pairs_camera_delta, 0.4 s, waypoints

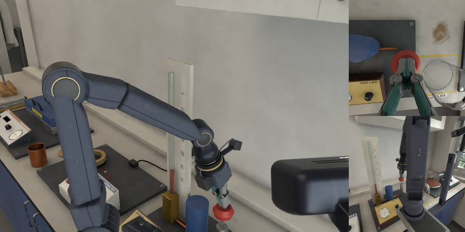R 127 218 812, 32 79 52, 68 20 -71, 0. Camera 1632, 0 -91 -42

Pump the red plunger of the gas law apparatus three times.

position x=+1 y=-50 z=-23 rotation rx=+0.0 ry=+0.1 rz=-0.1 grip=+1
